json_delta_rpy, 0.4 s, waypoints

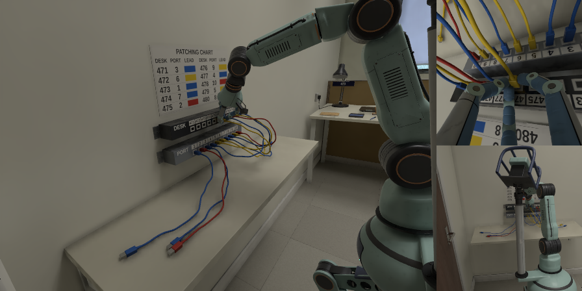R 555 3 222, 50 -31 -81, 73 66 20, 10, tips 0 -8 147, 19 12 147, -8 4 146. Base. Camera 43 728 413, 57 -75 -33, -80 -59 -6

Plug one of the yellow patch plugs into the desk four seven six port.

{"arm": {"position": {"x": -18.9, "y": -2.0, "z": -1.4}, "rotation": {"roll": 8.9, "pitch": -0.7, "yaw": -3.0}, "grip": 0.04, "thumb": {"thumb_x": 0.0, "thumb_y": 1.9, "thumb_z": -0.9}, "index": {"index_x": -3.6, "index_y": -2.3, "index_z": -2.8}, "middle": {"middle_x": 1.1, "middle_y": -0.1, "middle_z": 0.4}}, "base": {"forward": 0.1, "left": -0.3, "turn_left": 0.0}}
